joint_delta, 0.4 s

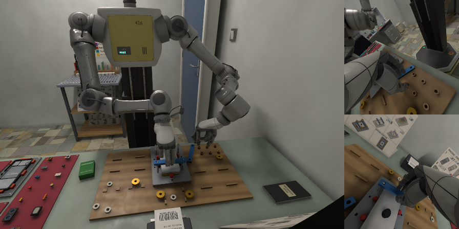R joints 36 -1 -63 83 -6 -84 74, 577 130 88, 4 0 -100, 100 1 4, 15, tips 16 34 134, 26 65 136, 7 66 135, -11 46 60. L joints 16 49 -24 103 89 -88 -81, 464 311 70, -1 -3 -100, 38 93 -3, 29, tips 15 -28 134, 26 -73 136, 7 -73 135, -11 -43 71. Torso joints 842. Base. Camera 1088 63 544, -88 14 -45, 15 99 1

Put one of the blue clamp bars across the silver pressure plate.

R490497491469490532511485t500515495i498491497m500494498r500500500 Lt500500500m500500500r500500500 B500500500
